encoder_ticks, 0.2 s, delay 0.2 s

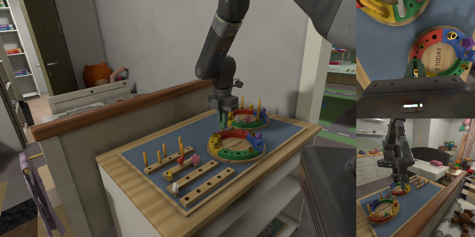R joints -44 64 78 0 37 -103, 501 332 72, 0 0 -100, -55 -84 0, 8. Torso joints 421. Base. Camera -276 232 439, 87 32 -39, 31 -95 -9
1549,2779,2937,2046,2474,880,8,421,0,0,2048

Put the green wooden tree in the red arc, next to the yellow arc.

1551,2785,2929,2046,2477,872,0,421,0,0,2048
